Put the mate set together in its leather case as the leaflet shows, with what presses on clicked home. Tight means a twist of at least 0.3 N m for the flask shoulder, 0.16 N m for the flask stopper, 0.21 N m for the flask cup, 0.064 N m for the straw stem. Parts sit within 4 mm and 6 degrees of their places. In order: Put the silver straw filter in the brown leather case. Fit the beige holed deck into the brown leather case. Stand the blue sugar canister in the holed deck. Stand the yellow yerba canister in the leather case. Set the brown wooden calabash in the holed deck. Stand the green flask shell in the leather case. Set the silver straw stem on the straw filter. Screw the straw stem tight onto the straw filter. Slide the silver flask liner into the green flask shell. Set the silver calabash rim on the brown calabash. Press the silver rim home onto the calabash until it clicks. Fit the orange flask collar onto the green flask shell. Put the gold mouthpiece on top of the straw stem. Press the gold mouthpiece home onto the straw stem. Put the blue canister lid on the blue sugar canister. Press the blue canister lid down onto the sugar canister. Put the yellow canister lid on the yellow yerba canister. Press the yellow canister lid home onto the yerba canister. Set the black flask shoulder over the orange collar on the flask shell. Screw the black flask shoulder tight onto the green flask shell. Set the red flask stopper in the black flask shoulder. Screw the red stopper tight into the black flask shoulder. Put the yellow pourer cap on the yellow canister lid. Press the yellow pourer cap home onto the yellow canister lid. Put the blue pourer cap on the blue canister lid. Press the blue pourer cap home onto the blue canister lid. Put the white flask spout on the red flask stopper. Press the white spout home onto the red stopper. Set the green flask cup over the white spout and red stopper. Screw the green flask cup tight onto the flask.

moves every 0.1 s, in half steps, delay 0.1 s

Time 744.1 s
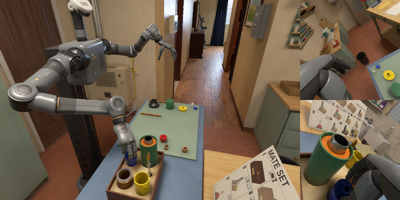C527 R470635382502600496541496409034t517520624i526570625m506571625r487540567e372565386 L526572549499600499401499512096t517513622i529394623m506393625r482393621e454569615

Rt500501500i500498500m500498500r500501500
R500502500t500501500i500499500m500500501
Rt500509498i500496499m500496499r500500499
Rt500502500i500501500m500501500r500499500
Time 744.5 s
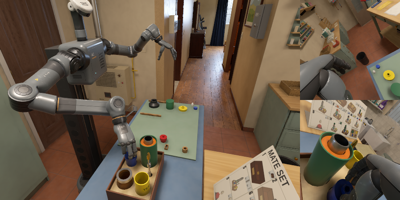C527 R470635382502600496540496409027t517524623i525568624m506568625r487541566e372566386 L526572549499600499401499512096t517513622i529394623m506393625r482393621e454569615

R500502500m500501500
R500508500r500500501
R500514500
R499520502
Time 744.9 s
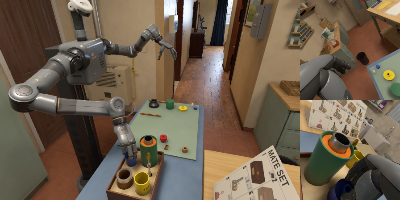C527 R470636382502600496540496409028t517524623i526569625m506569624r487540567e373566386 L526572549499600499401499512096t517513622i529394623m506393625r482393621e454569615

R497530501
R496538498
R497544497e503516503
Re504510502
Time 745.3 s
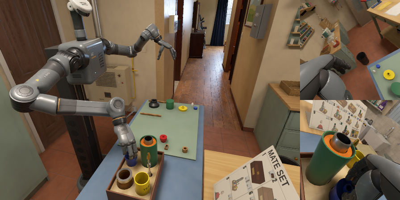C527 R470636383503600496541495409026t515527622i526569625m506569624r487540567e373567386 L525572550500600499401500512096t517513622i529394623m506393625r482393621e454569615

Rt502497502
R494530493t502496502
R494518493t503496502
R496514494499502502500t502495502i500499500m500499501
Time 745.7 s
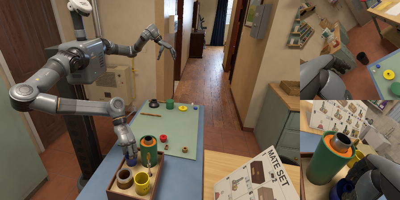C527 R470636382502600497541496409026t516527623i526569625m506569624r487540567e373566386 L525572550499600499401500512096t517513622i529394623m506393625r482393621e454569615

Rt502495502
hold
Rt502496501
Rm500502500
